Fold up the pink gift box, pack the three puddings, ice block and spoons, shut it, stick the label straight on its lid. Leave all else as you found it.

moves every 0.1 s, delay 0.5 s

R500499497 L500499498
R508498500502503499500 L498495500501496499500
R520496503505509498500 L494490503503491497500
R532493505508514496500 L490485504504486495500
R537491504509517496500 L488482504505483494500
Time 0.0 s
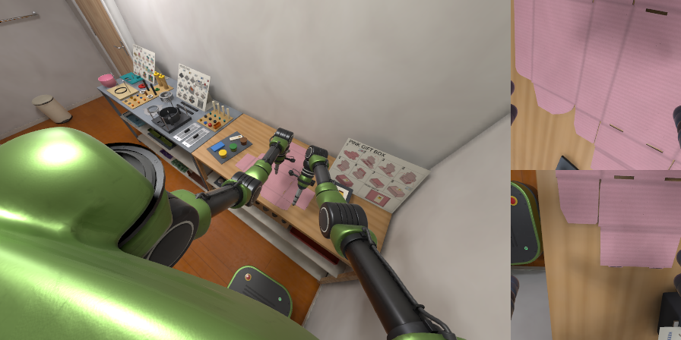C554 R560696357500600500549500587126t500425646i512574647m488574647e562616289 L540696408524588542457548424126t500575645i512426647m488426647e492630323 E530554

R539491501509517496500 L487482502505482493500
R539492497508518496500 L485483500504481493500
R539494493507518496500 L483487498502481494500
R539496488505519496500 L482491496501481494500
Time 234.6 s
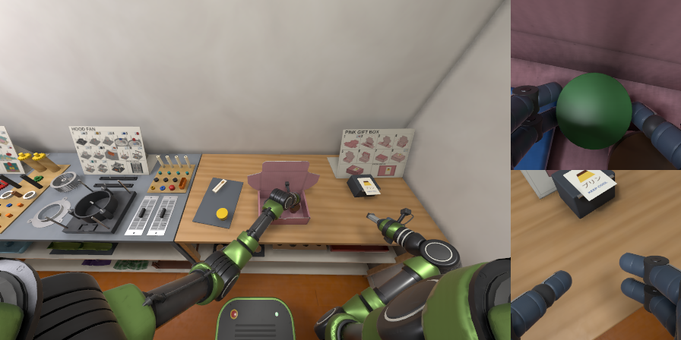C548 R629659328531567567588505453040t500471645i512528647m488528646e559657242 L542696373494588548599500512053t500535645i512464647m488466647e474646276 E500548

L479461484498498499500
L463476473496496499500
L449491465495494499500
L443498463495493499500
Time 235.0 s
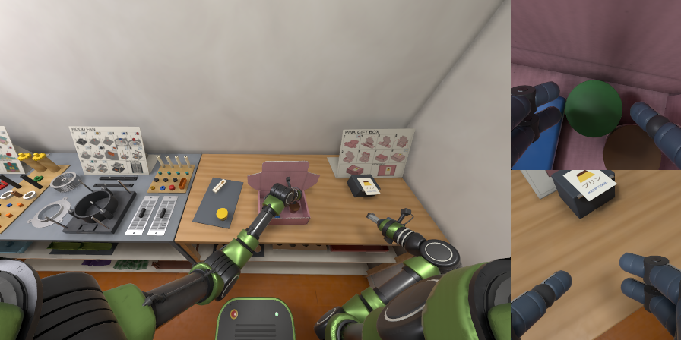C548 R629659328532567567588505453040t500471645i512528647m488528646e559657242 L542686372494587548599500512058t500538645i512462647m488463647e474646276 E500548

L439501467494493499500
L437502473493493498500
L434502481493493498500
L432503488493492498500
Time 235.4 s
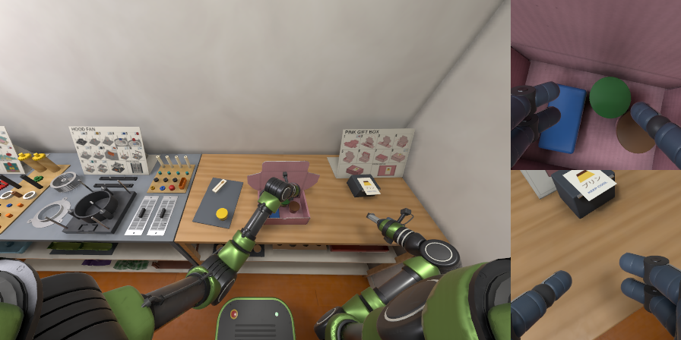C548 R629659328531567567588505453040t500471645i512528647m488528646e558657242 L534674367494589546599500515058t500538645i512462647m488463647e472648273 E500548

L430503495493492499500
L430503498493492499500
L430502500493492499500
L431502500493492499500
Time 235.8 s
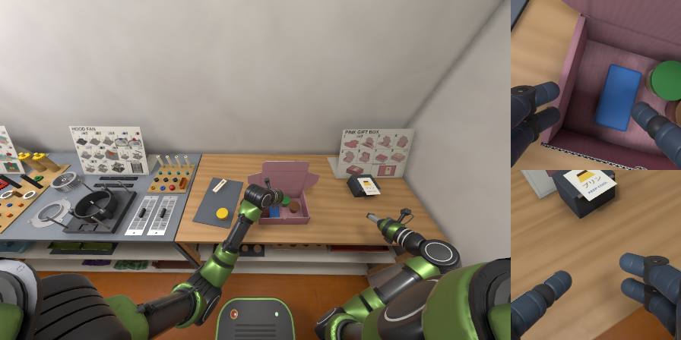C548 R629659328531567567588505453040t500471645i512528647m488528646e559657242 L515674356492592539597499522058t500538645i512462647m488463647e461654263 E500548

L431502499493492499500
L434502498493493499500
L443501496494494499500
L456501495495495499500
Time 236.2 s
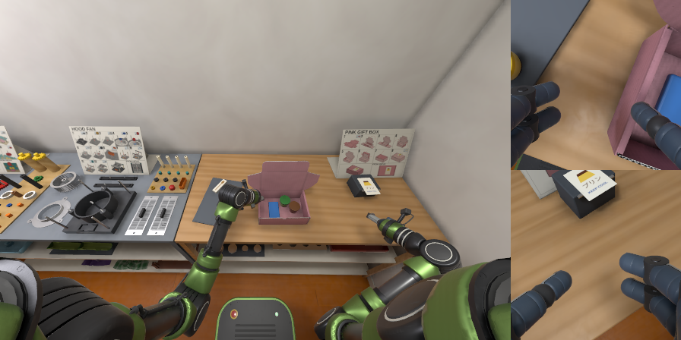C548 R629659328531567567588505453040t500471645i512528647m488528646e559657242 L491675354491595531595498531058t500538645i512462647m488463647e453656257 E500548

L473500495
hold
L496499498
hold
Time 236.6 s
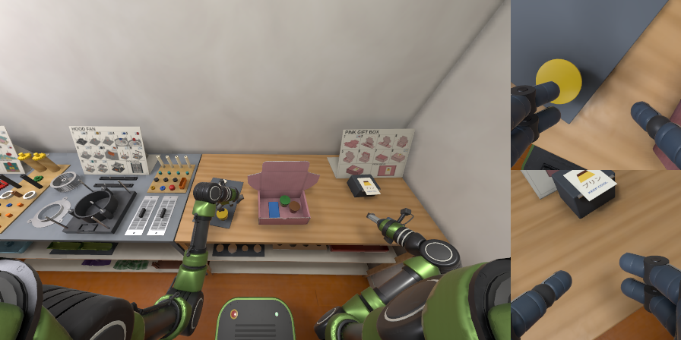C548 R629659328531567567588505453040t500471645i512528647m488528646e559657242 L469676354491597523592499539058t500538645i512462647m488463647e449656255 E500548

hold
L499511499t500505501i500496500m500495500
L499522499t500505501
L499531499t500504500
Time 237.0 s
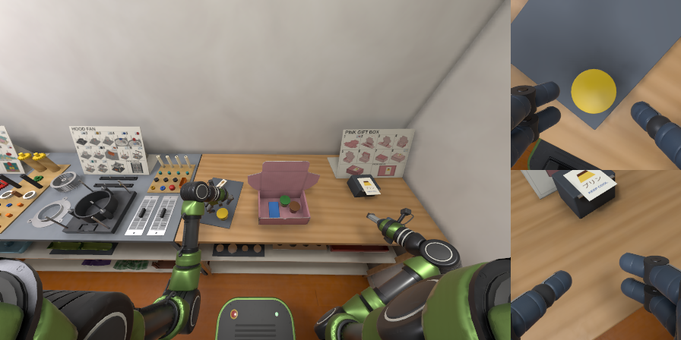C548 R629659328532567567588505453040t500471645i512528647m488528646e559657242 L460676352491598519591500542058t500538645i512462647m488463647e448656255 E500548

L500532499
L500531499
L500529499
L499526499
L499523499
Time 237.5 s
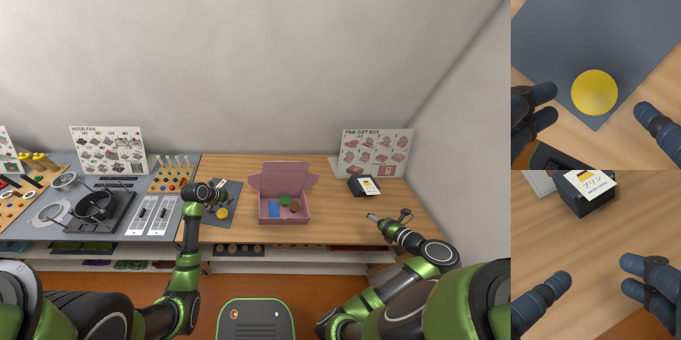C548 R629659328532567567588505453040t500471645i512528647m488528646e559657242 L460679352491598519591500542065t500542646i512460647m488460647e447656254 E500548

L499516499
hold
hold
hold
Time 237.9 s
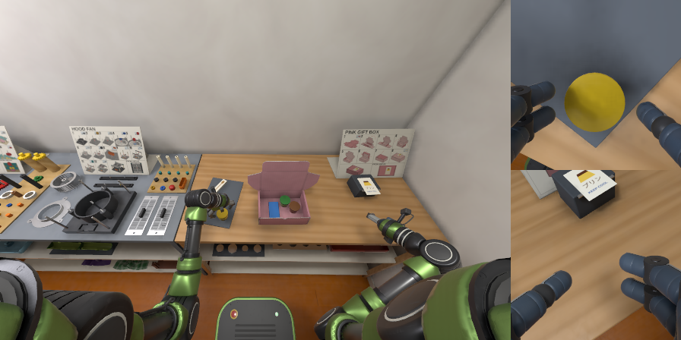C548 R629659328532567567588505453040t500471645i512528647m488528646e559657242 L460690352491598519591500542068t500543646i512458647m488458647e447657251 E500548

hold
Lt500492500i500508500m500508500
Lt500488500i500512500m500512500
Lt500488500i500512500m500512500
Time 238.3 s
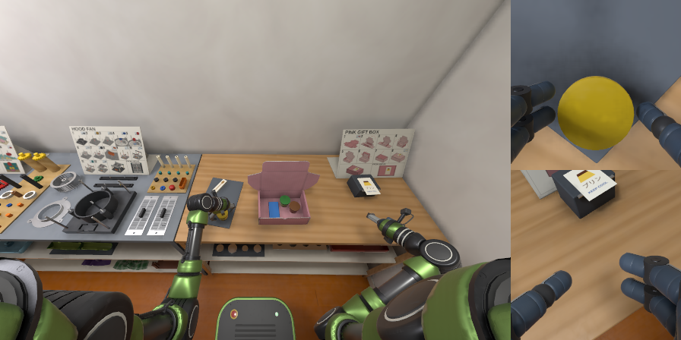C548 R629659328532567567588505453040t500471645i512528647m488528646e559657242 L460696352491598519591500542068t500543646i512458647m488458647e447657249 E500548

Lt500495500i500503500m500503500
Lt500496499i500503499m500503499
Lt500492498i500506498m500506498
Lt500489497i500509498m500509498
L500499499
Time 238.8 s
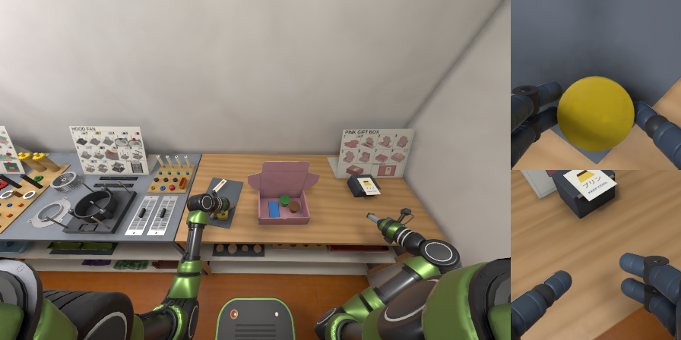C548 R629659328532567567588505453040t500471645i512528647m488528646e559657242 L460696352491598519591500542051t500535646i512466647m488466647e447657249 E500548

Lt500489497i500509498m500510498
Lt500490498
L500492499
L500478499
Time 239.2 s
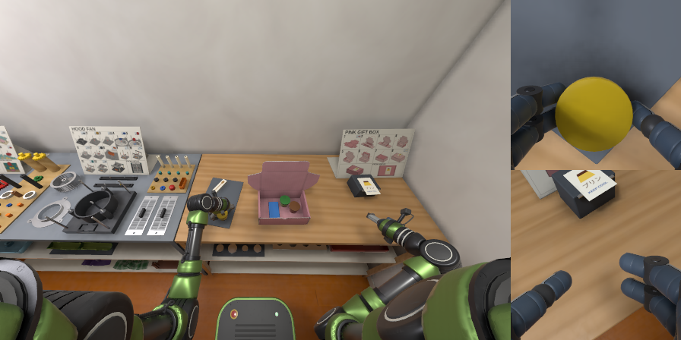C548 R629659328532567567588505453040t500471645i512528647m488528646e559657242 L460696352491598519591500542047t500533645i512468647m488468647e447657249 E500548

L500464499
L500454499
L503450499
L508446499500502500500
